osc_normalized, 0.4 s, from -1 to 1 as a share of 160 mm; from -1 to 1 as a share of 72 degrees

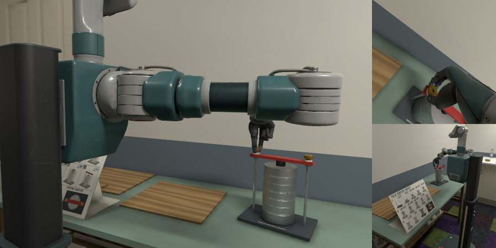R 528 -285 249, 0 1 -100, 100 7 1, 18, tips 14 28 125, 24 61 126, 6 61 125, -10 41 57, -21 40 52. Base. Camera -368 -553 416, 84 53 -10, 53 -85 2

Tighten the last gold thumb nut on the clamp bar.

[0.006, -0.013, -0.011, 0.008, 0.012, -0.626, 0.92, 0.007, 0.001, 0.000, -0.002, -0.006, 0.000, 0.000, 0.000, 0.000, -0.006, 0.005, -0.005, -0.003, 0.008, -0.004, 0.000, 0.000, 0.000]
